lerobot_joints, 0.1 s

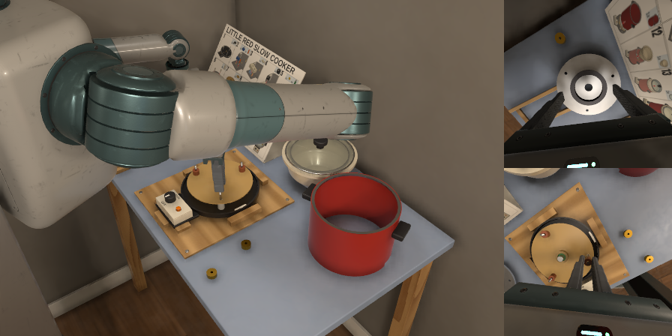R joints 69 19 -105 106 -116 76 -28, 472 -21 106, 0 0 -100, -86 -51 0, 18. L joints 50 30 -59 66 56 -83 81, 684 298 67, 0 0 -100, 79 -61 0, 120. Torso joints 885. Base. Camera -251 -665 961, 62 46 -64, 58 -81 -2
{"right_j1.pos": 68.7, "right_j2.pos": 18.6, "right_j3.pos": -104.5, "right_j4.pos": 106.0, "right_j5.pos": -116.5, "right_j6.pos": 76.2, "right_j7.pos": -27.6, "right_grip.pos": 14, "left_j1.pos": 50.0, "left_j2.pos": 30.4, "left_j3.pos": -58.9, "left_j4.pos": 66.4, "left_j5.pos": 55.9, "left_j6.pos": -83.4, "left_j7.pos": 80.9, "left_grip.pos": 94, "t1.pos": 884.7, "forward.pos": 0.0, "left.pos": 0.0, "turn_left.pos": 0.0}

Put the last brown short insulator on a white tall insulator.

{"right_j1.pos": 68.5, "right_j2.pos": 18.6, "right_j3.pos": -104.6, "right_j4.pos": 105.7, "right_j5.pos": -116.7, "right_j6.pos": 76.0, "right_j7.pos": -27.7, "right_grip.pos": 0, "left_j1.pos": 50.0, "left_j2.pos": 30.4, "left_j3.pos": -58.9, "left_j4.pos": 66.4, "left_j5.pos": 55.9, "left_j6.pos": -83.4, "left_j7.pos": 80.9, "left_grip.pos": 94, "t1.pos": 884.7, "forward.pos": 0.0, "left.pos": 0.0, "turn_left.pos": 0.0}
